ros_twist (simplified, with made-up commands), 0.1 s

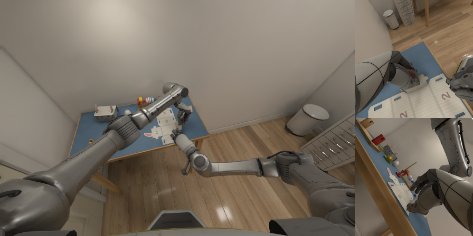R 542 -20 50, 68 12 -72, 54 58 61, 39, tips 14 23 134, 25 79 136, 6 79 135, -11 79 131. L 657 -50 53, -31 25 -92, -23 92 32, 0, tips 17 -40 135, 25 -56 135, 6 -56 136, -11 -56 132. Base. Head -2 48. Camera 134 -5 694, 66 -3 -75, -4 -100 0

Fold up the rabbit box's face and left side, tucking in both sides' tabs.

right_twist: {linear: {x: 0.009, y: 0.004, z: -0.030}, angular: {x: 0.00, y: -0.04, z: 0.00}}
right_gripper: {position: 0.039}
right_thumb: {thumb_x: 0.000, thumb_y: 0.000, thumb_z: 0.000}
right_index: {index_x: 0.000, index_y: 0.000, index_z: 0.000}
right_middle: {middle_x: 0.000, middle_y: 0.000, middle_z: 0.000}
right_ring: {ring_x: 0.000, ring_y: 0.000, ring_z: 0.000}
left_twist: {linear: {x: -0.002, y: 0.012, z: 0.018}, angular: {x: -0.13, y: -0.03, z: 0.00}}
left_gripper: {position: 0.000}
left_thumb: {thumb_x: 0.010, thumb_y: -0.077, thumb_z: -0.033}
left_index: {index_x: -0.010, index_y: 0.041, index_z: -0.017}
left_middle: {middle_x: 0.000, middle_y: 0.026, middle_z: -0.015}
left_ring: {ring_x: 0.000, ring_y: 0.000, ring_z: 0.000}
cmd_vel: {linear: {x: 0.000, y: 0.000}, angular: {z: 0.00}}
head: {pan: 0.00, tilt: 0.00}
